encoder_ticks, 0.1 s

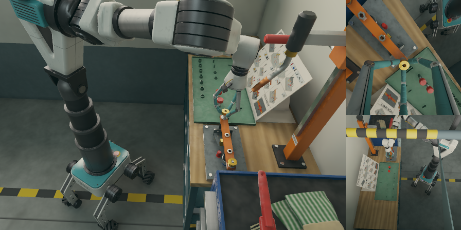R joints 38 113 -67 122 95 -60 -37, 267 -594 908, -4 4 -100, 66 75 0, 25, tips 0 -17 197, 16 11 199, -17 10 198. Torso joints 400. Base. Camera -421 -735 1583, 60 34 -72, 51 -86 2
2481,3329,1291,3433,3127,1370,1625,25,0,-17,197,16,11,199,-17,10,198,400,0,0,2048

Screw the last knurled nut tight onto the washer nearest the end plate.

2483,3332,1297,3435,3130,1364,1626,22,0,9,188,-19,-10,181,18,-10,181,400,0,0,2048
